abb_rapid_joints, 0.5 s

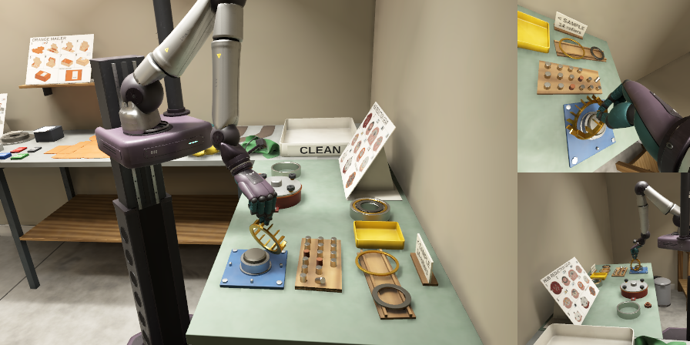R joints -44 48 -21 132 3 -32 26, 416 131 982, 0 0 -100, 100 10 0, 0, tips 16 40 124, 16 54 126, 6 45 63, -10 43 56, -22 42 51. Torso joints 879. Base. Camera 1113 -409 1461, -74 56 -37, 62 78 -6
MoveAbsJ [-43.8,48.3,-21.0,132.1,2.6,-31.8,25.9], vmax, fine, tool0;
g_MoveTo 0.0;
Set_thumb [15.6,40.4,124.4];
Set_index [16.3,53.7,125.6];
Set_middle [6.3,45.0,63.0];
Set_ring [-10.0,43.3,55.8];
Set_little [-22.0,41.9,51.1];
Set_torso [878.9];
Set_base [0.0,0.0,0.0];

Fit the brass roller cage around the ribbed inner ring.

MoveAbsJ [-44.0,48.2,-21.0,132.2,2.8,-31.8,25.9], vmax, fine, tool0;
Set_thumb [17.0,52.5,120.2];
Set_index [18.7,42.0,121.9];
Set_middle [6.3,45.0,62.8];
Set_ring [-10.1,43.5,55.5];
Set_little [-21.6,41.9,51.2];
Set_base [0.1,0.0,0.0];
